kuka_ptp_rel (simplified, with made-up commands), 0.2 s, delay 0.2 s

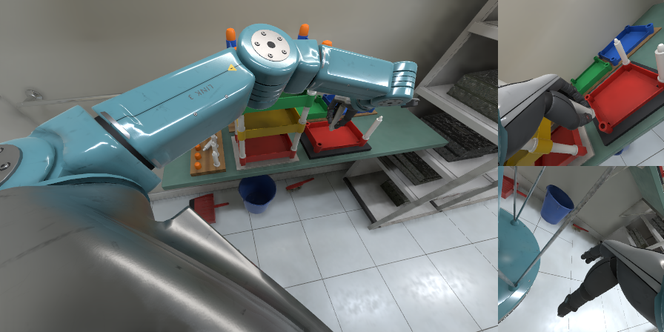R joints -6 34 -71 66 -82 -34 123, 129 -223 486, 4 -4 -100, 92 38 2, 96, tips 15 -12 123, 21 106 124, 4 106 125. L joints 105 -2 -112 50 68 -83 102, 668 98 984, 7 5 -100, -67 -73 -8, 10, tips 15 -32 124, 21 -59 124, 4 -56 125. Torso joints 296. Base. Head 38 53. Camera 131 46 1342, 47 37 -80, 62 -79 0

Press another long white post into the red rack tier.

R: PTP_REL {A1 0.02, A2 -0.01, A3 -0.02, A4 -0.05, A5 -0.04, A6 0.02, A7 0.08}
L: PTP_REL {A1 -3.65, A2 0.34, A3 4.17, A4 -1.37, A5 -4.85, A6 -1.00, A7 -0.78}
L: GRIP(0.0)
